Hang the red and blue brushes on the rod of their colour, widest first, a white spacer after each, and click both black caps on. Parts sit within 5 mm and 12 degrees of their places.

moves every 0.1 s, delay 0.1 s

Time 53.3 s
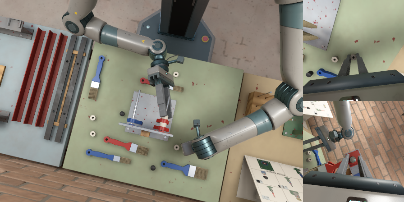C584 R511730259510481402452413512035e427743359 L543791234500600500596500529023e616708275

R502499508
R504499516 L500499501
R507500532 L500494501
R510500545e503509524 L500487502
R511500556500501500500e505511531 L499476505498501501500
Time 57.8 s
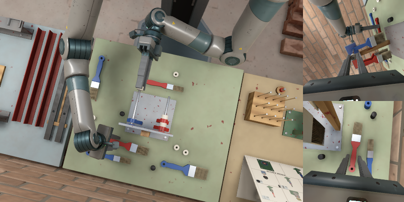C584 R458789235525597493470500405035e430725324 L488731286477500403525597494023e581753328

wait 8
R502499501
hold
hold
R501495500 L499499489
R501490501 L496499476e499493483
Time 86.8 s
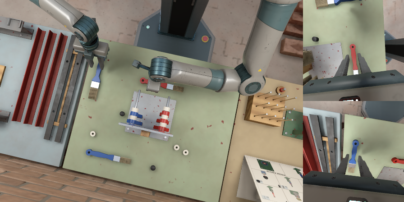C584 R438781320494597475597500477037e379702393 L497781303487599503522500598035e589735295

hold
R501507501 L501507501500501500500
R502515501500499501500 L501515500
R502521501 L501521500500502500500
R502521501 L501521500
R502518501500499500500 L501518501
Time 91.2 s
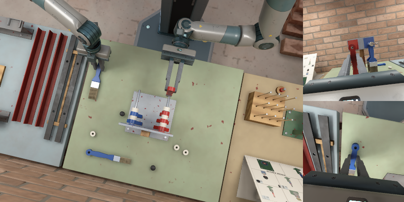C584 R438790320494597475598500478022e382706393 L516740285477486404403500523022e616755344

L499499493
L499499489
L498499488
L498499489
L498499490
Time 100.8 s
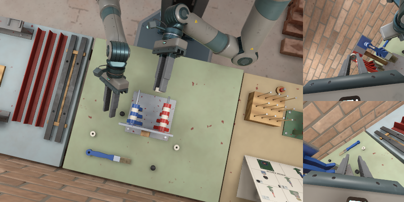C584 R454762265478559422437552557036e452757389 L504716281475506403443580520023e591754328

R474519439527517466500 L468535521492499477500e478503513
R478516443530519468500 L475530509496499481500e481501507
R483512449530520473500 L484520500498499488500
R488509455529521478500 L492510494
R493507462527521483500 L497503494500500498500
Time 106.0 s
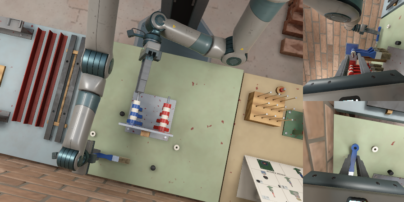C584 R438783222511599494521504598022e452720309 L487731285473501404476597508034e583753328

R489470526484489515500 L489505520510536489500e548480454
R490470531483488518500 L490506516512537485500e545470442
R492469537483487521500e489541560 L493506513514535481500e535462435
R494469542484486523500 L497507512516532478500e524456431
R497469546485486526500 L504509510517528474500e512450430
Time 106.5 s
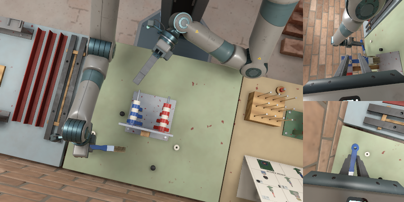C584 R433771233492596472503528596022e451738330 L483733293435522427501596528038e600746311

R501468548486486527500 L512511509517525471500
R507468550487486529500 L527515507519523470500
R514469552488486529500 L543521504521521471500
R521470553488485529500 L561526498524514476500
R528472554488484528500e483511568 L574530490526505483500
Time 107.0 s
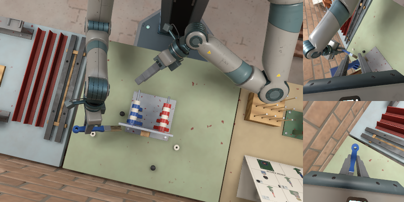C584 R433758252466580450471542586022e444750357 L489739295431562462547578541038e607725285

R534474554487484528500e484507569 L579533480527494490500
R540477553487483527500e486504568 L578534469527484494500
R545480550488482526500e490502565 L568534456526477496500
R549482548489482525500e493500560 L556533443526472497500
R552485544489482524500e497498555 L538531431525468498500
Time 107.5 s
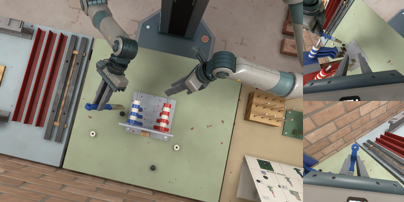C584 R445749271454555431440538571022e439753385 L516751288443581484555552565038e639709286

R556487542490482524500e500497551 L523530423524466498500
R559489539490482523500e501496545 L509528419522464497500
R562490536491481522500e501495538 L499527419521464496500
R561492530492481521500e500496528 L492527421519464495500
R557493523493482520500e499497517 L487527425516465495500
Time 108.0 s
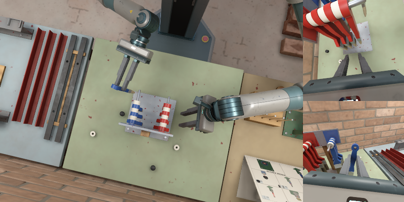C584 R468744288459529414415522548022e439752405 L529764259452587490519521596038e642706285

R547495511495484517500e499499504 L486527436513469495500
R536497499497487513500e499501493 L487526450509474495500
R522498491e499501487 L491524467505482496500
R511498489499495504500e499501486 L494521483
R504499492e498501490 L498514494
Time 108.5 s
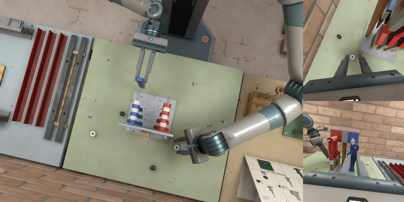C584 R488742294474514404403502526022e439752408 L524775231462592491476500597038e623709278

Re499501494 L499508500
R500499499
hold
hold
hold
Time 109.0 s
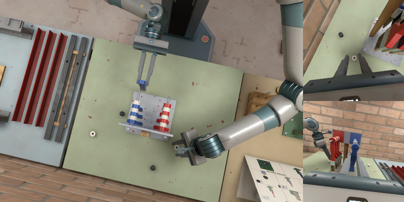C584 R489742291477513404403500523022e438752405 L523780228464593489470500596038e621711278

hold
hold
hold
R499500501
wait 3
R499499498 L500507501
R498499494 L500514501
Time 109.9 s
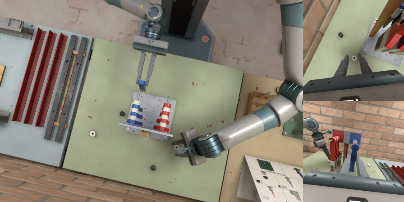C584 R489742291477513404403500523022e438752405 L523780228464593489471500596038e621711278

R497498490 L500521501
R497498489 L500521501
R497499489 L501518501
R498499491 L501514501
R498499493 L501509501
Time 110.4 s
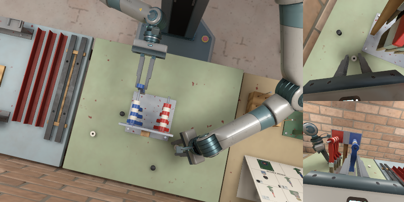C584 R488742288477513404403500523022e438752403 L523787228464593489471500596038e619714279

R499499494 L500505501500500500462
hold
hold
hold
hold
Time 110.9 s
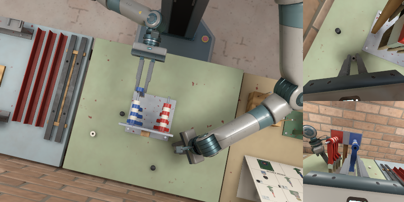C584 R488742285477513404403500523022e438753400 L523790228464593489471500596022e619715280

hold
R497500489e498500487 L500494501
R494500479e497500478 L500487502499501500500
R493500475e497500476 L502477507497504500500
R494499480e498499481 L505470514494509500500
R497499489e499499488 L510466529490517499500
R499499495500500500511 L513465543485526499500
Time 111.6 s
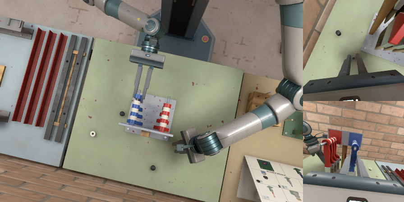C584 R486742278477513404403500523022e437753395 L524785230464592488474503597022e622713280

L516466553481532498500
R500499501 L516469559479535497500
R502499507 L514471561478536497500
R503499516 L511472562478537496500
R504501531501500499500 L506472562477537496500
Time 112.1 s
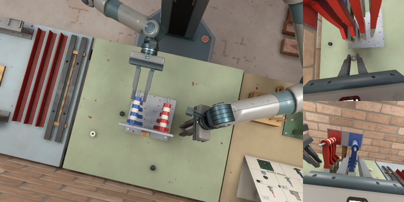C584 R486742277477513404403500523033e437753393 L530771250460589480516529595022e639707284

R501503541503501497505e499497531 L500472562476537496500
R480510535510504488500e488492525 L489472559475536496500
R457518519517507480500e474488510 L478472555474535496500
R441525495523509474500e467487487 L462471548473533497500
R437529477525511473500e466487466 L449471541472531498500
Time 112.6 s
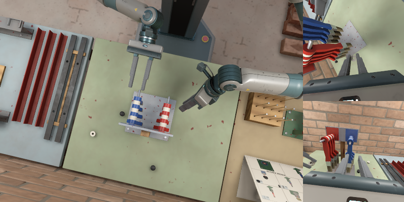C584 R481745288476524406404508527038e434751403 L529760274452583472559554559022e645705287

R440529463527512475500e471489447 L440471535471526499500
R444530455528513477500e478489435 L436470531470521500500
R449531450530513479500e487489425 L437469528468512503500
R452531447531513481500e494487418 L440466527468503506500e415542506
R454531445532511484500e498483413 L450466524469495513500e426547521
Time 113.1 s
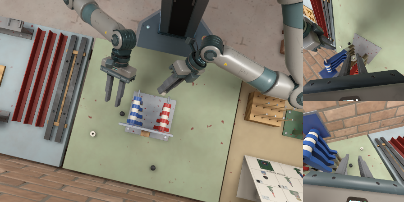C584 R456758273476564427417525549038e423746383 L506749288442570458574567509022e621715281

R456530444533508487500e500477411 L461466520472489519500e441547533
R457529448533505490500 L474468514475485522500e457545539
R460527453531502493500 L484471509478483522500
R467526464526500495500 L491475504483482518500e472535541
R475525474520499497500 L495481499488483513500e479531540
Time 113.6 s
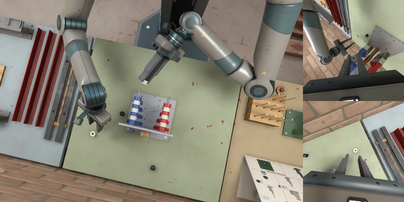C584 R437771251483593467427511567038e422737349 L490736295438534429557581490022e596733293

R485523486513499499500 L497488494493488508500e488520527
R493519494 L498493492
R498512499502500501500 L499497492
L500498496
hold
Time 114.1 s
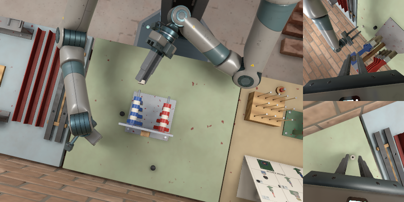C584 R430780244486598485427500568038e425730336 L487732293447519417549587489022e591741303

hold
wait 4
L502500501
hold
hold
hold
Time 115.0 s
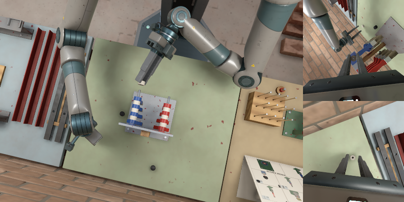C584 R430781244486598485427500568038e425731336 L488732292447519417549587489022e591741303

R502507500 L500499497
R502515500 L499499493
R502520501 L498499489
R502521501 L498499488
R501518501 L498499489
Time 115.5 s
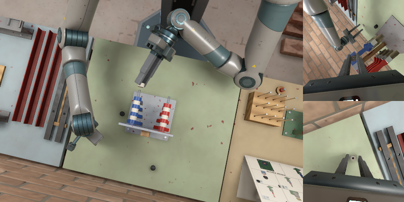C584 R431785244486598485427500568038e426732337 L487732290447519417549587489022e591740302

R501513501 L499499491
R501508501 L499499492
R501505501500500500462 L499499494
hold
hold
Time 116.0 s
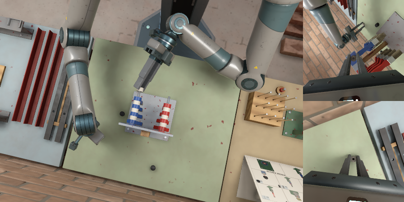C584 R431790244486598485427500568022e427733338 L486732286447519417549587489022e592739300

L501499500
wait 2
L500499495
L498500490
L497500487
R501500500 L498500487
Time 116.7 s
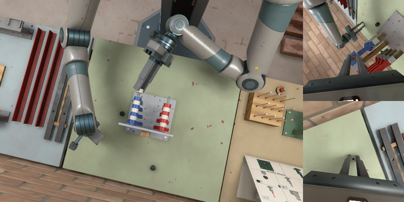C584 R431790244486598485427500568022e427733337 L486732284447519417549587489022e593738299

R501496500 L499499490
R501492501 L500499494500500500513e501494493
R502482501499500500500
R503474504497500500500
R509469511493500501500 L503500507
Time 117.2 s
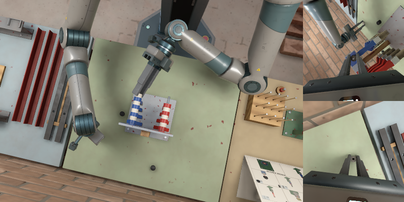C584 R431788244486598485427500568022e427733337 L485732280447519417548587489022e593736296

R517468519487500502500 L505498515500500500514
R524469529482501504500 L508491527501501502500
R529470536479500505500 L510479532502502505500
R532471541477499507500e494522559 L511459518506502510500e498499498
R533471543476497509500 L509443494510502513500e498487482
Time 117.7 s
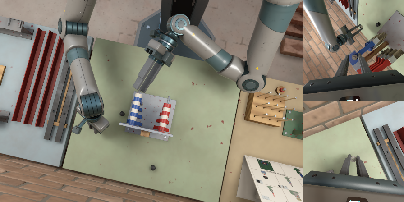C584 R436778250483594470427508568022e424738351 L486730285446519418548587489036e593738299

R533472544476494510500 L506439465514500513500e499474468
R534472543477491512500 L503446445518499511500e501467462
R535472543479489514500 L502458432522497508500e503463461
R537471542480489516500 L502469425525495506500e505463463
R540471540482489518500 L502480422528493504500e504464467
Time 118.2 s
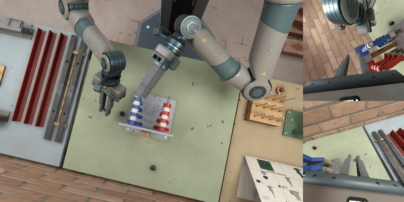C584 R449766267475576441420518558022e421744375 L488710277442525422534594505036e592729288

R542471538482489520500 L502490420530492503500e502466471
R545471534483488521500 L503502419532491502500
R547472531484488522500 L504513420534491501500
R551472527484489523500 L505529426536490499500
R553472524484489523500e527512515 L507544434537490498500
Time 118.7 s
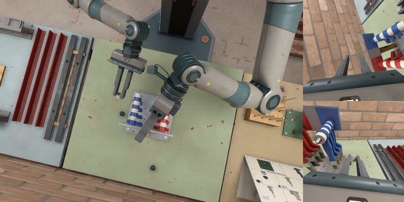C584 R467754283469548418408506538022e426748390 L489706240449556434526583550036e593716276

R556472519484489524500e528512508 L508559445538489498500
R558471514484489524500e527511501 L510570455537489498500
R560471509484489524500e527510495 L511578464535489498500
R561471505483490525500e526509489 L511583471532489498500
R559472502483490525500e523508484 L512587477529488499500
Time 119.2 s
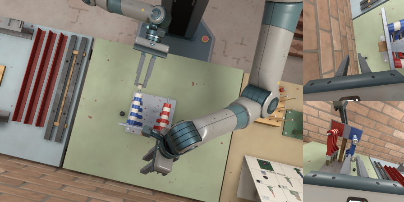C584 R487744290470522407405484526022e438753394 L491725218458582461519549585036e587711273

R557473499483490524500e520507480 L511588482526488500500
R551475496485491521500e516505477 L511586486523488500500
R544478493487492518500 L510581489519489500500
R532482490490494514500 L508571493515491500500
R521488488493496510500 L507560496510493499500
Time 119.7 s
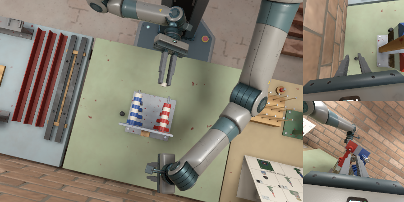C584 R512732290482490402412457521022e447756387 L495762208462592492502509600036e579713275

R511493489495498506500 L505544499
R504496491 L503530501502498499500
R501498495499499501500 L502516502
hold
hold
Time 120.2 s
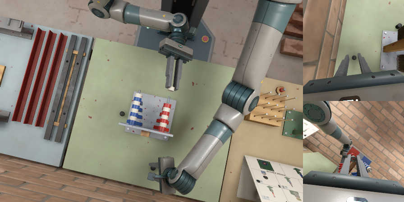C584 R517730285487482403416450521022e448756382 L497779207462593499496500600036e573713276

hold
hold
L500499501
hold
R500500501
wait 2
R499499497 L500507501
R498499493 L500515501
